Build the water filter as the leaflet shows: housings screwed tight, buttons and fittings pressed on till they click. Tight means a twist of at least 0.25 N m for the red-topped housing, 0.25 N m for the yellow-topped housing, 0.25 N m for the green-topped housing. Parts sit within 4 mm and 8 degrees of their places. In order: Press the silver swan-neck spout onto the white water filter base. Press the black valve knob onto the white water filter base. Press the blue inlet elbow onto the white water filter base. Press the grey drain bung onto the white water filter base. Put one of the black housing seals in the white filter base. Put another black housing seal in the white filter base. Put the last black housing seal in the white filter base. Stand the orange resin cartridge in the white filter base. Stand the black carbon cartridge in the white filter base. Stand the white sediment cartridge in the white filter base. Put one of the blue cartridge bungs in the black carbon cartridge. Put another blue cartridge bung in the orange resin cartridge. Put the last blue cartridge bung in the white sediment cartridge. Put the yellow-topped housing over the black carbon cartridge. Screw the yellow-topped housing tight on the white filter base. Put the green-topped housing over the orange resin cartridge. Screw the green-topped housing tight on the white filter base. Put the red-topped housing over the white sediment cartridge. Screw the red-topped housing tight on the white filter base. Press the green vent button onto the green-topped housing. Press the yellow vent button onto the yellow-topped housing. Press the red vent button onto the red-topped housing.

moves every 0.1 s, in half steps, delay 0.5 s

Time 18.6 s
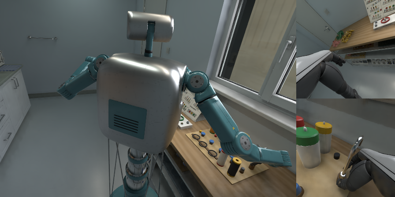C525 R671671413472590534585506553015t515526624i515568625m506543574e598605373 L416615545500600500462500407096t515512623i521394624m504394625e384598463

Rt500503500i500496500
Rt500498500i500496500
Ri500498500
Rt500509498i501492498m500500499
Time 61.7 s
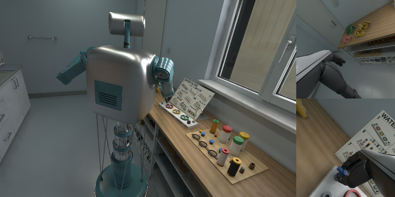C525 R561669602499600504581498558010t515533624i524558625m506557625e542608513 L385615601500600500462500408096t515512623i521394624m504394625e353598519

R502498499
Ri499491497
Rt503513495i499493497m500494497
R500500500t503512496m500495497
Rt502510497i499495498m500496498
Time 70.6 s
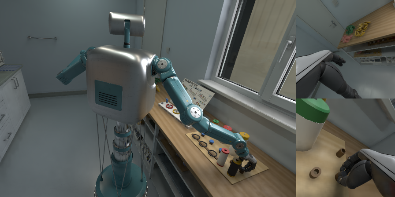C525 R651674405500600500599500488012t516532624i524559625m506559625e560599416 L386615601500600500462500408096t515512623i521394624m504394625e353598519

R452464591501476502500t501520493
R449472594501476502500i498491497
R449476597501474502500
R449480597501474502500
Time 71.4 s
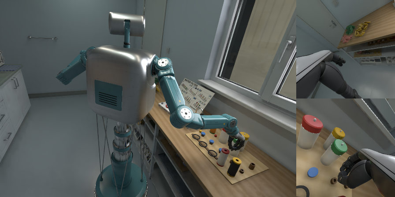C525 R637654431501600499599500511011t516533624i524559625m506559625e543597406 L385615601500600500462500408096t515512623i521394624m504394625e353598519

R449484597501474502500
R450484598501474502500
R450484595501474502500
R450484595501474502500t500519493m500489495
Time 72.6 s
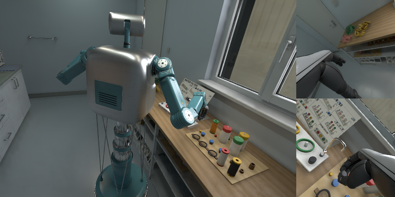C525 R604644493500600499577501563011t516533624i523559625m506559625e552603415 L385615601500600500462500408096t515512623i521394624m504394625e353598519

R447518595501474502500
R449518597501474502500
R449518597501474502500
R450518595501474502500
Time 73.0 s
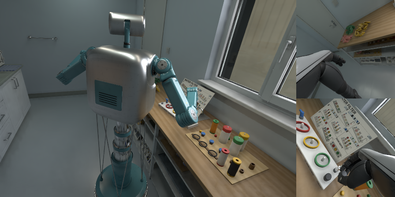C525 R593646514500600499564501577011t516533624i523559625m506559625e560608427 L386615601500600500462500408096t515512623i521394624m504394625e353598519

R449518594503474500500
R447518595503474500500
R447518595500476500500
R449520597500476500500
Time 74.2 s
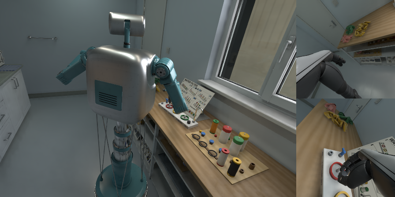C525 R560658576500600498512502599011t516533624i523559625m506559625e559618483 L386615601500600500462500408096t515512623i521394624m504394625e353598519

R493516511
hold
hold
hold
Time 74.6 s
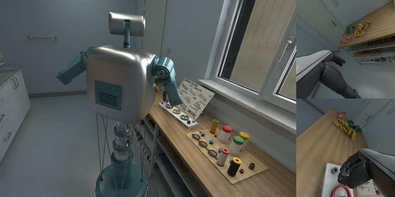C525 R551664593499600498497502600011t515533624i523559625m506559625e554614499 L385615601500600500462500408096t515512623i521394624m504394625e353598519

R499500498502500499500
R496498498503500500500
R496502498
R498508501
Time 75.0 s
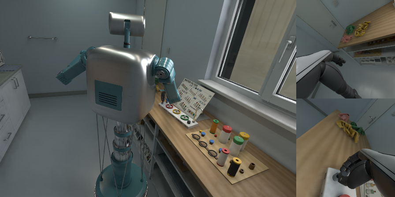C525 R549666595499600499495501600011t515533624i523559625m506559625e553613500 L385615601500600500462500408096t515512623i521394624m504394625e353598519

R500512500
R500510500
R499512498
R500514500
R502518499
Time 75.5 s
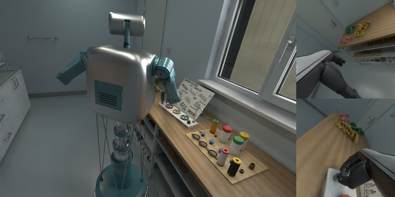C525 R549667595499600500495500600011t515533624i523559625m506559625e552614499 L385615601500600500462500408096t515512623i521394624m504394625e353598519

R502518499
R500520497i499493498
hold
hold
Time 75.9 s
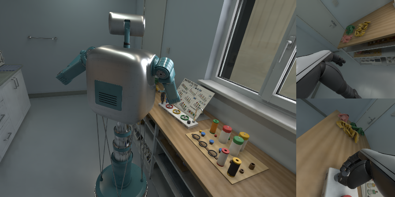C525 R549668595499600501495499600011t514532624i523558625m506559625e552614500 L385615601500600500462500408096t515512623i521394624m504394625e353598519

R502508499
R502502499
R502502499
R502502499
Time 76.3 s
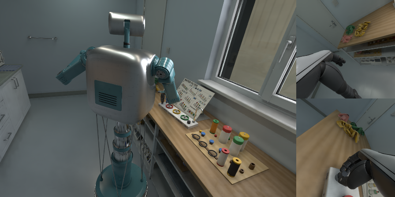C525 R549670595499600501495499600011t514532624i523558625m506558624e552614500 L385615601500600500462500408096t515512623i521394624m504394625e353598519

hold
hold
Rt501512497i499496499m500493497
Rt500502500i500499500m500499500
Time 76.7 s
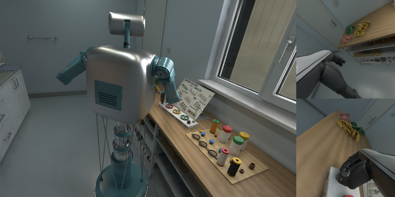C525 R549670595499600500495500600011t514532624i524558625m506559625e552614500 L385615601500600500462500408096t515512623i521394624m504394625e353598519

Rt500499500i500501500m500501500
R502500499t500499500i500501500m500501500
R503484495t500498500i500502500m500502500
R508466488t500498500i500502500m500502500
R520458467500504500500t500493500i500509500m500508500
R533464443500506500500t500488500i500515499m500514500
R546476424500508500500t501484500i500518500m500517500
R554484412500510500500t501482500i500518500m500517500
R557492406498512501500t501485500i500514500m500515500
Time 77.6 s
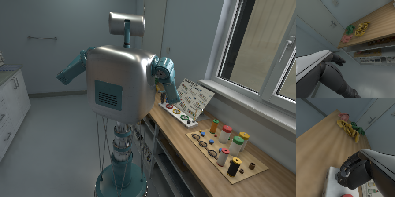C525 R549667594499600500495500600018t514529624i524563626m506562625e553614498 L385615601500600500462500408096t515512623i521394624m504394625e353598519

R558496405498510501500
R558500405499510498500
R557500406499510498500
R557500406498512501500
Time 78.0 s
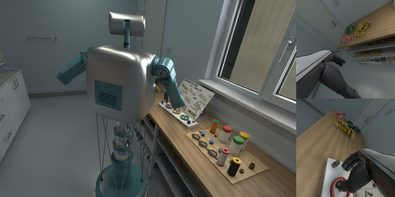C525 R558661579499600501501499600052t515514625i524581626m506580625e561617483 L386615601500600500462500408096t515512623i521394624m504394625e353598519

R558502405498512501500
R558502405500510500500
R556502405500510500500
R551502403499512498500
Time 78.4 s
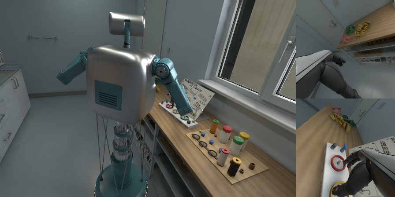C525 R571660559500600501509499600070t515504624i524589625m506589625e568615462 L386615601500600500462500408096t515512623i521394624m504394625e353598519

R547506402499512498500e498456415
R542508398498510501500e489456417
R536510395498510501500e485454421
R534512395499512498500e480452425
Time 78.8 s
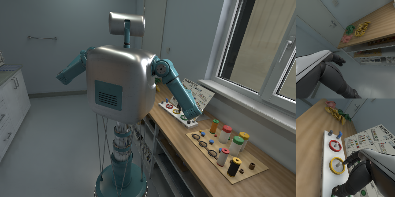C525 R583660538500600501517499599070t515504624i524589625m506590625e572607442 L386615601500600500462500408096t515512623i521394624m504394625e353598519

R534512395499512498500e477450430
R532512393497510500500e475450437
R532514393497510500500e476450444
R532514393500512500500e468460451
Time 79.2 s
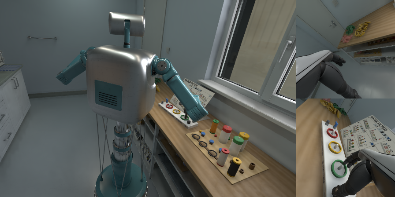C525 R592661516499600501525499597070t515504624i524589625m506590625e571597424 L385615601500600500462500408096t515512623i521394624m504394625e353598519

R534512395500512500500e452482457
R534512395499512498500e438504464
R532512396499510498500e433520474
R529516402497510500500e431536488
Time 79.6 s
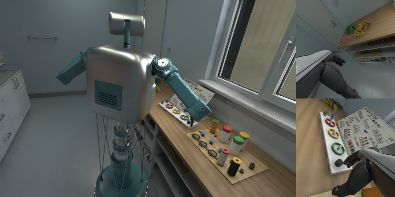C525 R599664493500600500533500595070t515504624i524589625m506590625e566586410 L385615601500600500462500408096t515512623i521394624m504394625e353598519

R525522415498508501500e436550502
R517530443500506500500e456550514
R510534468e479536515
R505522488
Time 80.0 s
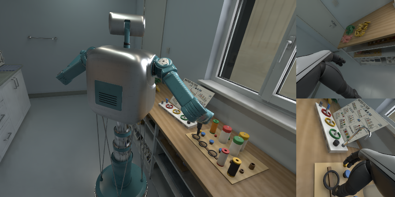C525 R606666471500600500541499591070t515504624i524589625m506590625e554585402 L385615601500600500462500408096t515512623i521394624m504394625e353598519

hold
R500502500
hold
R500502500
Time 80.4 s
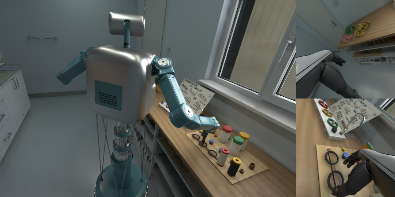C525 R610672458500600501545499589070t515504624i524589625m506590625e544595404 L385615601500600500462500408096t515512623i521394624m504394625e353598519

R500514500
R500526500
R497528500
R497522500
R500512500
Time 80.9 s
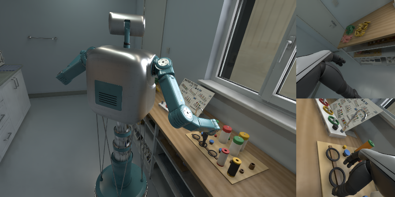C525 R610673457500600500545500589070t515504624i524589625m506590625e544595405 L385615601500600500462500408096t515512623i521394624m504394625e353598519

hold
R500500500498500501500
hold
hold
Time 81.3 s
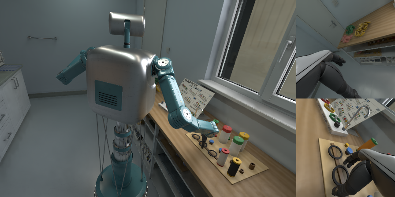C525 R610678457500600500545500589070t515504624i524589625m506590625e544598407 L386615601500600500462500408096t515512623i521394624m504394625e353598519

Rt500503500i500497500m500497500
Rt500505500i500495500m500495500
Rt500505500
Rt500505500i500495500m501495500
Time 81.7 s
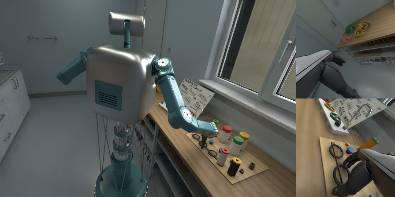C525 R610679457500600500545501589070t515504624i524589625m506590625e544598407 L385615601500600500462500408096t515512623i521394624m504394625e353598519

Rt500504500i500495500m501495500
Rt500504500i500495500m500495500
Rt500504500i500495500m500495500
Rt500499500i500499500m500499500
Rt500504500i499499500m500499500
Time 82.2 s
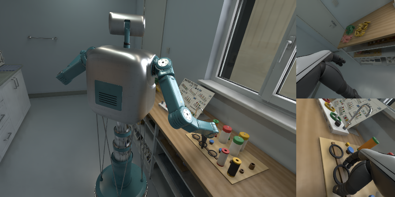C525 R610679457500600499545501589060t516509624i524584625m506584625e544598407 L385615601500600500462500408096t515512623i521394624m504394625e353598519

Rt500509500i499497500m500497499
hold
Rt500509499i500496499m500496499
R500496500500502500500i500495499m500495499
R497480505
R495460515
R490448538
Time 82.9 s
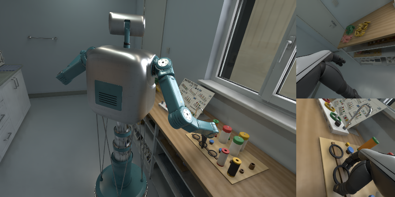C525 R610679457500600500545501589054t515512625i524580626m507580625e544598407 L385615601500600500462500408096t515512623i521394624m504394625e353598519

R483446560
R476446576500498500500
R474446586
R473446589
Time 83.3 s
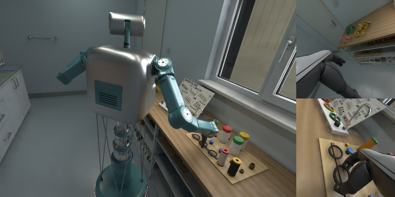C525 R609676458500600500546501589053t515512624i524579625m507580625e544596405 L386615601500600500462500408096t515512623i521394624m504394625e353598519

R473446589
R473446589
R473450592
R473458594
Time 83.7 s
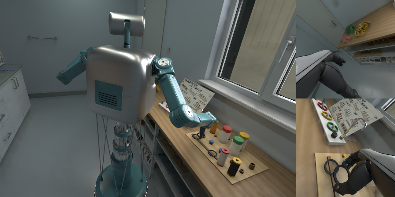C525 R605664471500600499545501589053t515512624i524579625m507580625e546594405 L385615601500600500462500408096t515512623i521394624m504394625e353598519

R470468597e535540559
R470480600
R468494601
R470512600
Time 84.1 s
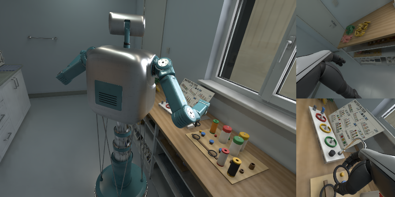C525 R600653490500600499545501589053t515512624i524579625m507580625e551599411 L385615601500600500462500408096t515512623i521394624m504394625e353598519

R471526598
R470534597
R469538595
R470540594502500499500
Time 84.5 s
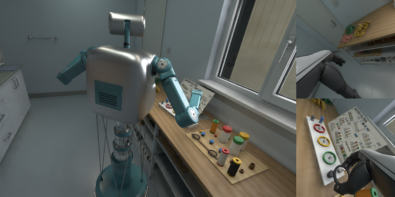C525 R593647512500600499545501589053t515512624i524579625m507580625e559608425 L385615601500600500462500408096t515512623i521394624m504394625e353598519

R472542593
R473542589
R477544578
R483544551
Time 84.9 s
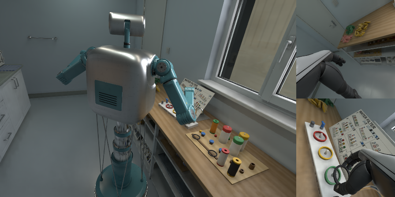C525 R587653533500600499545501589053t515512624i524579625m507580625e561616444 L386615601500600500462500408096t515512623i521394624m504394625e353598519

R489542528
R496528511
hold
hold
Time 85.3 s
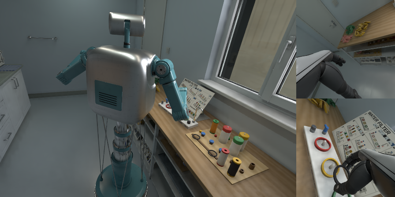C525 R581662552500600499545501589053t515512624i524579625m507580625e557622462 L385615601500600500462500408096t515512623i521394624m504394625e353598519

hold
R499506498
R498512501497500500500
R498512501
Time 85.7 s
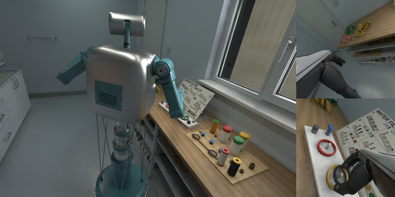C525 R579669558500600499545501589053t515512624i524579625m507580625e554623465 L385615601500600500462500408096t515512623i521394624m504394625e353598519

R500508500
hold
hold
Rt501504500i500498500m500498500
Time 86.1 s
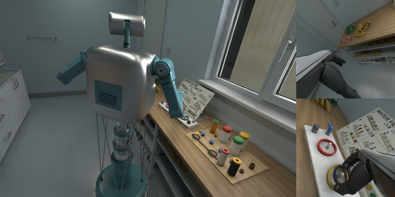C525 R579670558500600499545501589053t515512624i524579625m507580625e554623466 L385615601500600500462500408096t515512623i521394624m504394625e353598519

Rt500499500i500499500m500499500
R500504500500502500500i500501500m500501500
Rt500499500i500502500m500502500
Rt500499500i500503500m500503500
R500498500t500498500i500504500m500504500
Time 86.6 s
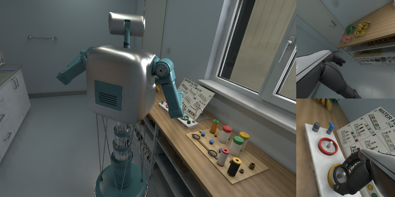C525 R579671558500600499545501589053t515512624i524579625m507580625e554623466 L385615601500600500462500408096t515512623i521394624m504394625e353598519

R500476500t500493500i500510500m500510500
R500448500t500495500i500509500
R500422500i500505500m500505500
R502404499
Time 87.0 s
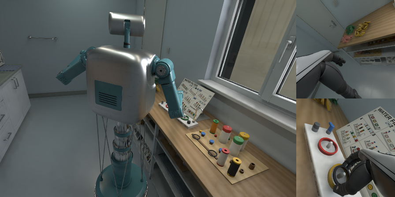C525 R579671558501600499546501589056t515509624i524580625m507581625e554623466 L385615601500600500462500408096t515512623i521394624m504394625e353598519

R503394497
R505396490497502500500
R507418481497508500500
R511446470500512500500
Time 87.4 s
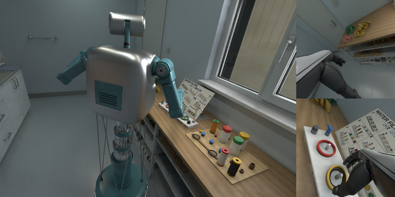C525 R579664558500600499546501589070t515504624i524589625m507590625e556622466 L386615601500600500462500408096t515512623i521394624m504394625e353598519

R519472442500522500500
R528488413500532500500
R533494398500538500500
R535494396500540500500
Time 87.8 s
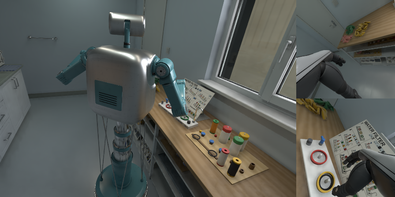C525 R580642556501600498547501588071t515504624i524590625m507590625e561619468 L385615601500600500462500408096t515512623i521394624m504394625e353598519

R535496396500540500500
R535498393498540501500
R535502393498540501500
R535506393500538500500
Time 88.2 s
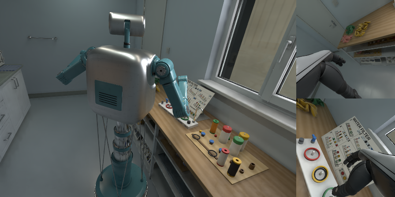C525 R584636542501600499562501578071t515504624i524590625m507590625e559620457 L386615601500600500462500408096t515512623i521394624m504394625e353598519

R536514395499538498500
R536520395499540498500
R534526395499540498500
R532532396499540498500
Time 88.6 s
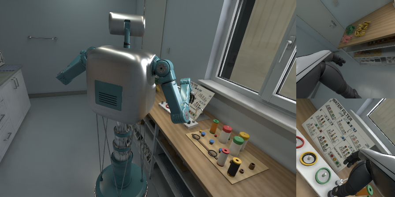C525 R592635519499600499582501557071t515504624i524590625m507590625e553619441 L385615601500600500462500408096t515512623i521394624m504394625e353598519

R533538398499538498500
R533542400500536500500
R533548403500536500500
R531552405499536498500e474482470
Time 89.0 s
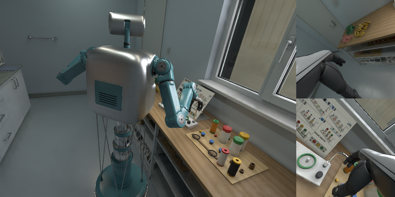C525 R599639497500600500595500531071t515504624i524590625m507590625e541618429 L385615601500600500462500408096t515512623i521394624m504394625e353598519

R531552405499536498500e484482472
R531552405499536498500e491482474
R530554406500536500500e497484479
R530552406499534498500e499492490
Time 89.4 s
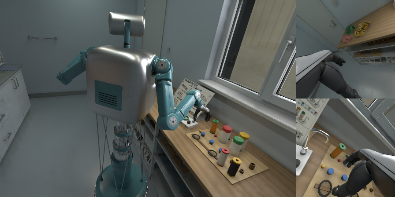C525 R606647475499600500600501503071t515504624i524590625m507590625e530617424 L385615601500600500462500408096t515512623i521394624m504394625e353598519

R528548416499532498500e498504504
R521544432499526498500
R515544459500516500500
R507544481500508500500
